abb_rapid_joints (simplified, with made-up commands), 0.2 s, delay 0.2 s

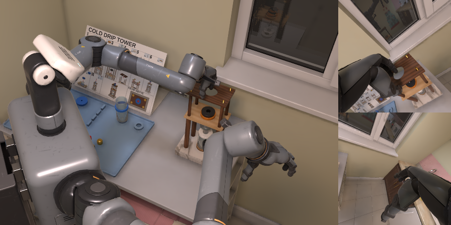R joints 79 94 -65 133 75 -69 64, 543 -224 1337, 0 0 -100, 100 0 0, 96, tips 17 -13 122, 29 106 123, 6 107 125, -18 107 121. L joints 48 59 -52 108 34 -92 93, 631 258 1174, 3 1 -100, -76 -64 -3, 37, tips 17 -20 123, 26 -73 124, 6 -74 124, -13 -40 67. Torso joints 867. Base. Camera -14 -780 2315, 30 62 -72, 91 -40 3
T_ROB_R: MoveAbsJ [79.1,94.2,-65.2,132.6,74.8,-68.8,63.7], v10, fine, tool0;
T_ROB_R: g_MoveTo 96.0;
T_ROB_R: Set_thumb [16.8,-12.7,121.9];
T_ROB_R: Set_index [29.1,106.0,123.5];
T_ROB_R: Set_middle [5.6,107.0,124.6];
T_ROB_R: Set_ring [-18.0,106.8,121.1];
T_ROB_L: MoveAbsJ [47.6,58.7,-52.2,107.6,34.0,-92.1,92.8], v10, fine, tool0;
T_ROB_L: g_MoveTo 37.4;
T_ROB_L: Set_thumb [16.5,-19.6,123.1];
T_ROB_L: Set_index [26.0,-73.5,124.3];
T_ROB_L: Set_middle [5.6,-73.6,124.1];
T_ROB_L: Set_ring [-13.1,-40.5,66.5];
Set_torso [867.4];
Set_base [0.0,0.0,0.0];

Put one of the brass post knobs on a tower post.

T_ROB_R: MoveAbsJ [79.2,94.2,-65.2,132.6,74.8,-68.9,63.7], v10, fine, tool0;
T_ROB_L: MoveAbsJ [43.1,67.2,-46.1,118.6,38.6,-99.6,98.8], v300, fine, tool0;
T_ROB_L: g_MoveTo 28.8;
T_ROB_L: Set_thumb [16.8,-22.8,123.1];
T_ROB_L: Set_index [25.8,-70.0,124.3];
T_ROB_L: Set_middle [5.6,-70.2,124.1];
T_ROB_L: Set_ring [-13.2,-40.5,66.4];
Set_base [0.1,0.1,0.0];
